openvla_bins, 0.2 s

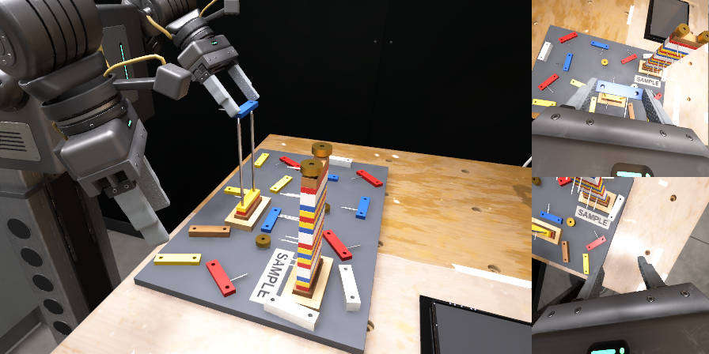R -122 43 380, 30 80 52, 24 46 -85, 60. L -42 -137 617, 60 78 18, -35 45 -82, 79. Base. Camera 436, -1 -88 -48

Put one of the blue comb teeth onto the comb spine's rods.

128 128 128 128 128 128 138 128 128 129 128 128 128 157 128 128 128
